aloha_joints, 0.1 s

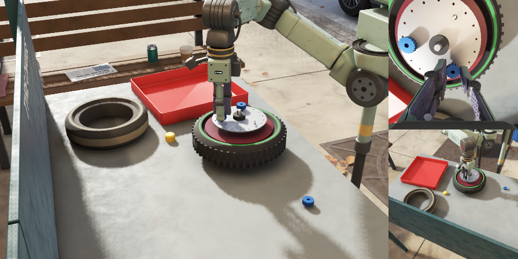R joints 60 115 -72 103 -61 100 79, 666 -7 1013, 0 0 -100, 48 88 0, 23. Torso joints 599. Camera 1036 962 1547, -25 -83 -49, -95 31 -4
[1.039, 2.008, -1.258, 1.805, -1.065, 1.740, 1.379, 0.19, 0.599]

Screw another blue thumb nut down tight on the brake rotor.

[1.042, 2.016, -1.269, 1.803, -1.056, 1.732, 1.903, 0.00, 0.601]
